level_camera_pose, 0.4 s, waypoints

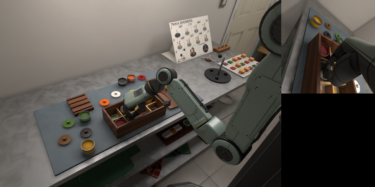R -7 640 609, -7 99 14, -98 -4 -17, 0, tips 21 49 144, 24 62 146, 8 52 85, -13 49 75. Base. Camera 704, 3 64 77, 100 -5 0
R498660402493599514402496483000t500500500i500500500m500500500r500500500 B500500500

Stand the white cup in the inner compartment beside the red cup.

Rt499495505i498507505m500500505r500500504
